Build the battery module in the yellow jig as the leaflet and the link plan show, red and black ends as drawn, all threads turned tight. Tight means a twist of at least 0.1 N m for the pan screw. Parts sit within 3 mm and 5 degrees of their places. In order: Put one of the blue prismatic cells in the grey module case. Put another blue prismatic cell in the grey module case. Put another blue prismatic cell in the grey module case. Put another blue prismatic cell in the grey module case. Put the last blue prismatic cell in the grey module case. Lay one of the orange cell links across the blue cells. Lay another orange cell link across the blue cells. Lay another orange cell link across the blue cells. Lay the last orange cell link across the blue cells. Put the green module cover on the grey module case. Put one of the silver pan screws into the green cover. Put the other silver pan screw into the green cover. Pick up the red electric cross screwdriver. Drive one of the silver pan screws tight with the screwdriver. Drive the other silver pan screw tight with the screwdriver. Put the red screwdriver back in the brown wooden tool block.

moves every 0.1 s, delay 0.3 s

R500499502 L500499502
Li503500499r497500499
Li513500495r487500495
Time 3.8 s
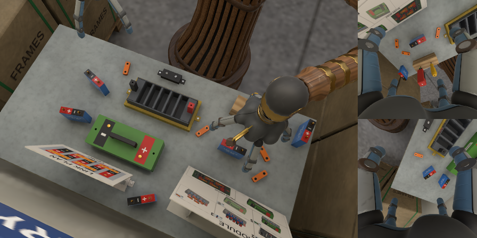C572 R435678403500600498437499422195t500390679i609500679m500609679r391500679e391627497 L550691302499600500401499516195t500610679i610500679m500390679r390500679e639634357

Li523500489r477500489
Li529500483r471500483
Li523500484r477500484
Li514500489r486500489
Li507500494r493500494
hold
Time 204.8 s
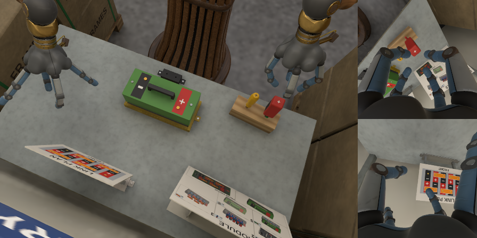C572 R392699336482584448558467426079t500451679i643500660m500549679r357500660e349641460 L585688342507593465593481470055t500537679i538500679m500462679r463500679e669635419

hold
hold
hold
hold
L499499502
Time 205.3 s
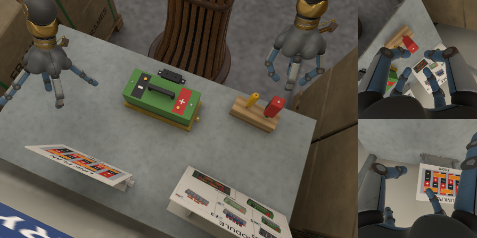C572 R392699336482584448558467426079t500451679i643500660m500549679r357500660e349641460 L584684344508591459593478471055t500537679i538500679m500462679r463500679e670633422

L499499503
hold
hold
hold
hold
hold
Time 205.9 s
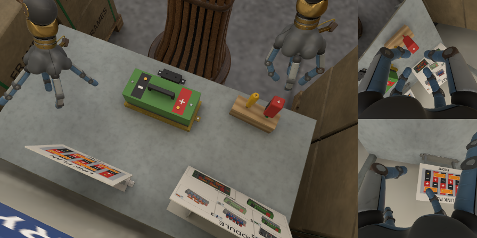C572 R392699336482584448558467426079t500451679i643500660m500549679r357500660e349641460 L584684345508591459593478471055t500537679i538500679m500462679r463500679e670633422

hold
hold
hold
hold
hold
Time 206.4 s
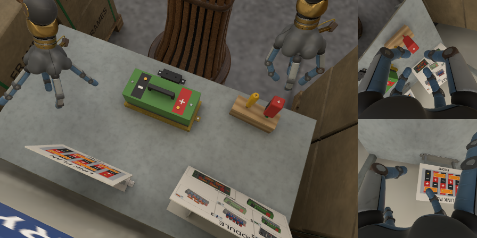C572 R392699336482584448558467426079t500451679i643500660m500549679r357500660e349641460 L584684345508591459593478471055t500537679i538500679m500462679r463500679e670633422

hold
hold
hold
hold
hold
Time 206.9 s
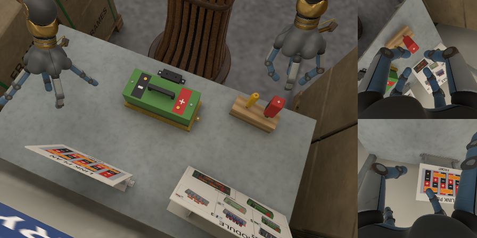C572 R392699336482584448558467426079t500451679i643500660m500549679r357500660e349641460 L584684345508591459593478471055t500537679i538500679m500462679r463500679e670633422

done
